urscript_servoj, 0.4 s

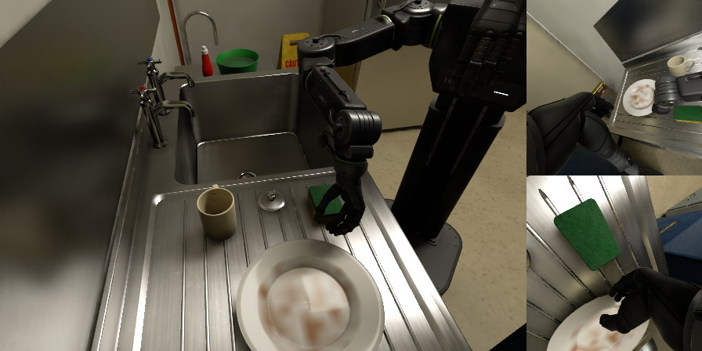R joints 82 33 -85 83 71 -67 -93, 650 -145 349, 79 -22 -57, -38 57 -73, 30, tips 13 18 104, 18 61 105, 3 61 105, -11 61 103, -23 62 92. L joints 151 10 -120 90 116 -67 68, 491 -21 645, 0 0 -100, -100 0 0, 81, tips 13 10 103, 18 -89 104, 3 -90 105, -11 -90 102, -24 -88 86. Torso joints 723. Camera 1051 6 882, -57 -44 -69, -59 81 -3
servoj([1.4332, 0.5807, -1.4819, 1.4536, 1.2321, -1.1701, -1.6314]) # right
rq_move(159) # right
set_thumb([0.013, 0.018, 0.104]) # right
set_index([0.018, 0.061, 0.105]) # right
set_middle([0.003, 0.061, 0.105]) # right
set_ring([-0.011, 0.061, 0.103]) # right
set_little([-0.023, 0.062, 0.092]) # right
servoj([2.6420, 0.1685, -2.0868, 1.5676, 2.0282, -1.1734, 1.1948]) # left
rq_move(0) # left
set_thumb([0.013, 0.010, 0.103]) # left
set_index([0.018, -0.089, 0.104]) # left
set_middle([0.003, -0.090, 0.105]) # left
set_ring([-0.011, -0.090, 0.102]) # left
set_little([-0.024, -0.088, 0.086]) # left
set_torso([0.723])

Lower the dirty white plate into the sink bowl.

servoj([1.5156, 0.5020, -1.6231, 1.4280, 1.3004, -1.2476, -2.1010]) # right
rq_move(157) # right
set_little([-0.023, 0.063, 0.092]) # right
servoj([2.6421, 0.1691, -2.0871, 1.5693, 2.0275, -1.1723, 1.1962]) # left
